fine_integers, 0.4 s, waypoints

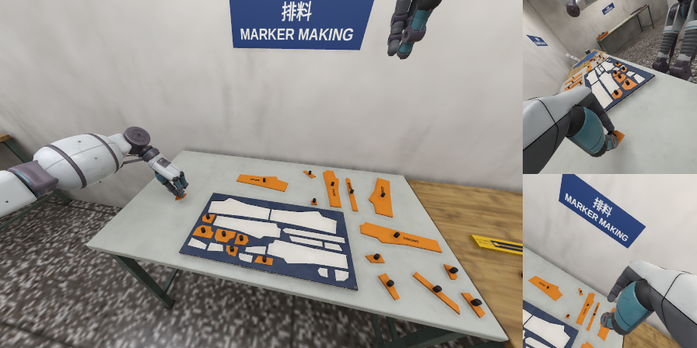R 680 -157 579, 0 0 -100, 100 0 0, 13, tips 21 34 153, 23 82 155, 8 54 93. L 677 467 66, 0 -8 -100, 9 99 -8, 0, tips 21 -41 153, 24 -71 156, 9 -53 84. Base. Camera 220 18 603, 76 15 -63, 20 -98 0
67957,-15700,57950,-22220,-22206,-14,1321,2138,3439,15334,2320,8163,15510,849,5438,9259,67673,46671,6578,-1409,-31346,1220,34,2135,-4126,15339,2418,-7059,15553,901,-5339,8407,0,0,0

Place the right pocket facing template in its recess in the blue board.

67917,-15763,57952,-22221,-22207,-24,1316,2119,3447,15337,2301,8086,15457,841,5502,9320,65086,37683,9180,-2274,-31212,1153,14,2224,-4867,15163,2518,-6316,15336,901,-5439,8107,-17,-9,2
